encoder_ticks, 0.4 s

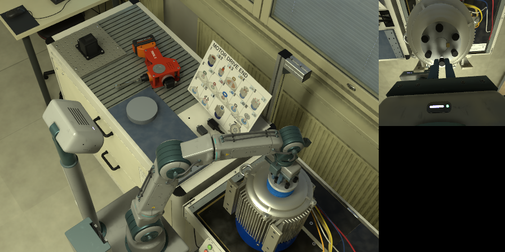R joints 17 11 -14 80 2 89 -31, 466 -219 439, -1 -1 -100, 0 -100 1, 14. Torso joints 597. Base. Camera -273 -620 1798, 38 45 -81, 78 -63 2
2240,2178,1891,2960,2073,3059,1699,14,597,0,0,2048

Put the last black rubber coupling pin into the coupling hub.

2257,2176,1912,2974,2068,3046,1507,0,597,0,0,2048
